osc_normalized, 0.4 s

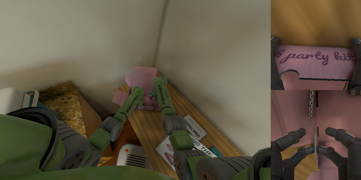R 587 -97 70, 10 0 -100, 0 100 0, 36, tips 18 -26 146, 18 26 147, -18 6 140, -18 -7 141. L 484 55 15, -2 0 -100, -4 100 0, 126, tips 19 74 146, 18 -74 146, -18 -74 147, -18 73 147. Base. Camera 103 12 816, 59 10 -80, 16 -99 0

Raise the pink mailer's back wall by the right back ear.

[-0.111, 0.011, -0.091, 0.000, 0.000, 0.000, 0.42, 0.000, 0.000, 0.000, 0.000, 0.000, 0.000, 0.000, 0.000, 0.000, 0.000, 0.000, 0.000, 0.000, 0.000, 0.000, 0.000, 0.000, 0.000, -1.00, 0.000, 0.000, 0.000, 0.000, 0.003, 0.008, 0.000, 0.000, 0.000, 0.000, 0.000, 0.000, 0.000, 0.000, 0.000]
